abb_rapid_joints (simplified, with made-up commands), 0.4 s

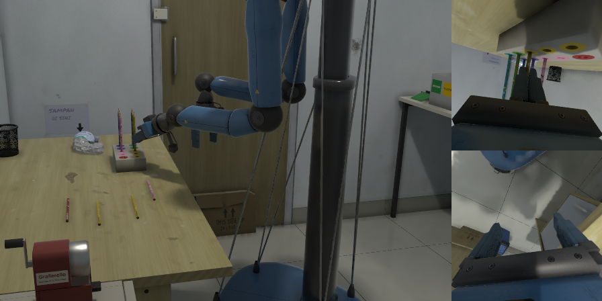R joints -15 -10 110 0 -100 34, 363 -139 41, 0 0 -100, 32 95 0, 94. L joints -14 -12 101 10 -30 -11, 530 80 92, 81 -30 -50, 34 94 -1, 6. Torso joints 694. Base. Camera -309 1665 576, 30 -91 -28, -95 -31 1
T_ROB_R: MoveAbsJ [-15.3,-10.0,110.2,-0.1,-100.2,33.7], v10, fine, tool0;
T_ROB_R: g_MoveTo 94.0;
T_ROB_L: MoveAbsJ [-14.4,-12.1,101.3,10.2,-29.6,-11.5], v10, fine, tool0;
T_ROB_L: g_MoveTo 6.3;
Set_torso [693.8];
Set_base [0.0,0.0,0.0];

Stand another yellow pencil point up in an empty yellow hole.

T_ROB_L: g_MoveTo 22.3;
Set_base [0.1,0.0,0.0];
